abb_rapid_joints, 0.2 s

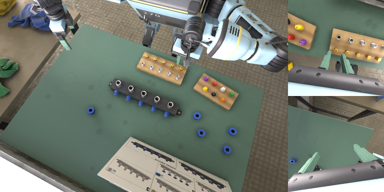R joints 156 68 -98 117 -69 103 -60, 420 -335 991, 0 0 -100, -93 -37 0, 110. L joints 134 48 -81 136 107 -97 84, 350 175 921, 0 1 -100, -10 -99 -1, 31. Torso joints 305. Base. Camera 819 156 1628, -34 -13 -93, -32 95 -1
T_ROB_R: MoveAbsJ [155.9,67.7,-98.2,117.3,-68.9,103.4,-60.2], vmax, fine, tool0;
T_ROB_R: g_MoveTo 110.0;
T_ROB_L: MoveAbsJ [133.6,47.6,-80.7,136.3,106.7,-97.0,84.2], vmax, fine, tool0;
T_ROB_L: g_MoveTo 31.3;
Set_torso [304.7];
Set_base [0.0,0.0,0.0];

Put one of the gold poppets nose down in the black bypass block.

T_ROB_L: MoveAbsJ [130.1,48.1,-82.8,137.8,101.7,-95.2,84.6], vmax, fine, tool0;
T_ROB_L: g_MoveTo 28.1;
